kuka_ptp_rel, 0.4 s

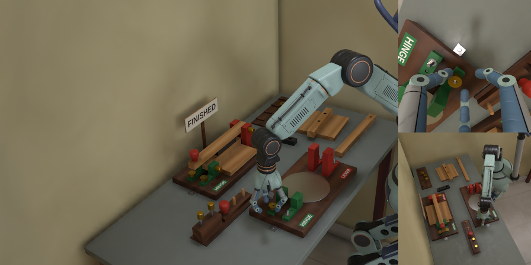R joints -42 34 83 -9 55 54, 407 377 60, 0 0 -100, 99 -14 0, 48, tips 0 -34 147, 27 16 147, -27 16 147. Torso joints 181. Base. Camera 65 1613 1150, 35 -78 -52, -93 -36 -9

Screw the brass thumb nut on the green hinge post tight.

PTP_REL {A1 -0.96, A2 0.12, A3 -0.04, A4 -0.17, A5 0.03, A6 1.05}
GRIP(46.4)
SET_thumb({thumb_x 0.0, thumb_y -1.1, thumb_z 0.4})
